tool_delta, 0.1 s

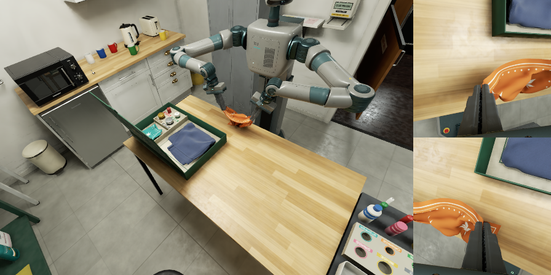R 22 796 966, 29 93 -21, -77 36 52, 2. L 188 798 855, -30 93 20, -77 -36 52, 2. Base. Camera 978, -8 74 67, 99 11 0

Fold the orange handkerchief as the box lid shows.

R497486469501501505499 L507509467498498505498 B500500500
